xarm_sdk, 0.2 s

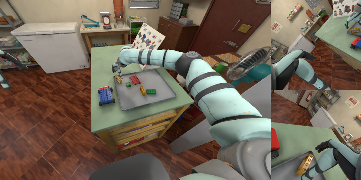R 661 -61 77, 0 0 -100, 90 44 0, 77, tips 13 -6 105, 18 84 105, 3 84 105. L 475 280 277, 0 0 -100, -100 0 0, 81, tips 13 10 103, 18 -89 104, 3 -89 105. Base. Head -17 41. Camera 143 -23 481, 63 -22 -74, -28 -96 4
right.set_servo_cartesian([660.6, -61.3, 76.7, -180.0, 0.0, 115.9])
right.set_gripper_position(814)
right.move_thumb(12.6, -5.8, 104.7)
right.move_index(17.7, 84.1, 105.1)
right.move_middle(3.4, 84.0, 105.4)
left.set_servo_cartesian([474.7, 280.0, 277.2, 179.9, -0.1, -89.9])
left.set_gripper_position(850)
left.move_thumb(12.7, 10.3, 103.3)
left.move_index(17.8, -89.0, 104.3)
left.move_middle(3.4, -89.5, 105.3)
base.move(0.0, 0.0, 0.0)
head.move(-16.6, 40.7)

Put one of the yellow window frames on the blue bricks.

right.set_servo_cartesian([661.0, -61.2, 76.3, -180.0, -0.1, 116.0])
right.move_thumb(12.7, -5.2, 104.8)
right.move_index(17.6, 84.7, 105.4)
right.move_middle(3.4, 83.5, 105.4)
left.set_servo_cartesian([474.8, 279.8, 277.2, 179.9, -0.2, -89.9])
